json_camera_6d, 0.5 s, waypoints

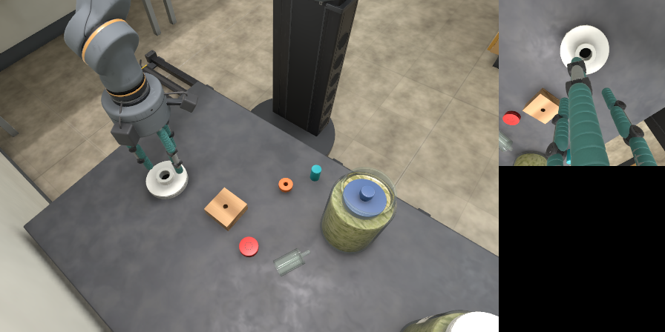R -181 -17 681, 6 53 85, -76 -53 38, 63. Camera 675, -6 -52 -85
{"arm": {"position": [-0.181, -0.017, 0.681], "rotation": [-0.646, 0.669, -0.367, -0.760, -0.525, 0.382], "gripper": 0.063}}

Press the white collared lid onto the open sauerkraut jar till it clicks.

{"arm": {"position": [-0.207, 0.003, 0.730], "rotation": [-0.648, 0.665, -0.371, -0.760, -0.527, 0.382], "gripper": 0.063}}
